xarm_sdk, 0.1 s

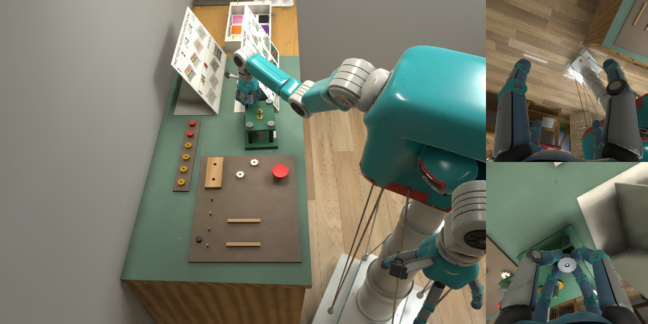R -222 -719 116, -1 1 -100, -70 72 1, 20, tips 0 -17 122, 17 0 123, 0 17 123, -16 0 123. L 418 -7 507, 0 0 -100, 0 -100 0, 126, tips 0 73 123, 73 0 123, 0 -73 123, -73 0 123. Base. Camera 782 -120 1165, -53 -35 -77, -48 87 -6
right.set_servo_cartesian([-222.4, -718.9, 116.5, 179.2, -0.2, -135.9])
right.set_gripper_position(135)
right.move_thumb(0.0, -16.8, 122.1)
right.move_index(17.1, 0.0, 122.5)
right.move_middle(0.0, 16.6, 122.6)
right.move_ring(-16.4, 0.0, 122.6)
left.set_servo_cartesian([417.8, -6.5, 506.9, 180.0, 0.1, 0.0])
left.set_gripper_position(850)
left.move_thumb(0.0, 72.7, 123.1)
left.move_index(72.8, 0.0, 123.1)
left.move_middle(0.0, -72.8, 123.1)
left.move_ring(-72.8, 0.0, 123.1)
base.move(0.0, 0.0, 0.0)

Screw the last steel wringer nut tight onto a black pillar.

right.set_servo_cartesian([-222.1, -719.0, 118.5, 179.2, -0.2, -133.0])
right.set_gripper_position(142)
right.move_thumb(0.0, -18.3, 122.1)
right.move_index(18.6, 0.0, 122.5)
right.move_middle(0.0, 18.2, 122.6)
right.move_ring(-17.9, 0.0, 122.6)
left.set_servo_cartesian([418.2, -6.5, 506.8, 180.0, 0.1, 0.0])
base.move(-0.1, -0.1, 0.0)
